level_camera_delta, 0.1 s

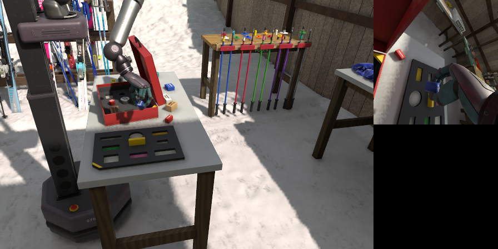R -183 534 1031, -4 98 -22, 99 0 -17, 24, tips 15 27 124, 24 65 125, 6 66 125, -10 43 56, -22 42 51. Base. Camera 1471, 1 52 85, 100 -3 0

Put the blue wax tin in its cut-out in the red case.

R470524566484483502485t501513497i499494498m500494498r500499500l501499501 B500500500
